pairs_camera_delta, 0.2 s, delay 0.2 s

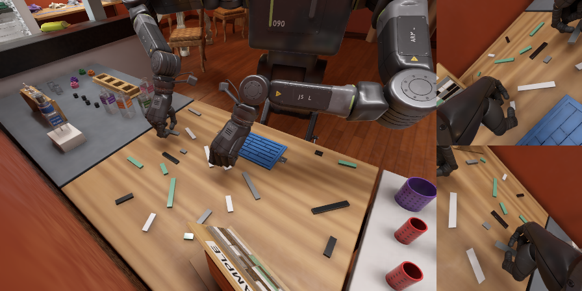R -168 -45 741, 13 63 77, -45 73 -52, 3, tips 17 34 106, 19 58 108, 7 45 64, -10 42 58, -22 41 52. L 26 42 631, 13 64 76, 76 -55 34, 10, tips 18 -29 107, 18 -64 108, 6 -44 74, -10 -40 66, -22 -39 59. Base. Camera 490, -6 -74 -67

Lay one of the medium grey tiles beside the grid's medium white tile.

R: position x=+117 y=-26 z=+18 rotation rx=+1.6 ry=+4.6 rz=+3.1 grip=-3 thumb thumb_x=+0 thumb_y=+3 thumb_z=-2 index index_x=+1 index_y=-4 index_z=-2 middle middle_x=+0 middle_y=+0 middle_z=+0 ring ring_x=+0 ring_y=-1 ring_z=+0 little little_x=+0 little_y=+0 little_z=+0 | L: position x=-99 y=+13 z=-6 rotation rx=+0.2 ry=+3.5 rz=+6.5 grip=-1 thumb thumb_x=+0 thumb_y=-1 thumb_z=+0 index index_x=+0 index_y=+0 index_z=+0 middle middle_x=+0 middle_y=+0 middle_z=+0 ring ring_x=+0 ring_y=+0 ring_z=+0 little little_x=+0 little_y=+0 little_z=+0 | base forward=+0 left=+0 turn_left=+0.0
